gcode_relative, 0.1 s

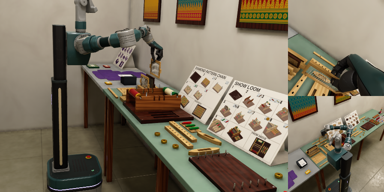R 558 -158 1076, 0 1 -100, 100 1 0, 4, tips 15 37 124, 24 56 125, 7 56 125, -10 43 56, -22 42 51. Base. Camera -195 -2113 1348, 32 92 -25, 95 -32 5

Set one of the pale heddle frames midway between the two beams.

G91 G1 X-8.6 Y-22.3 Z0.0 A0.0 B0.0 C0.0 S0.0
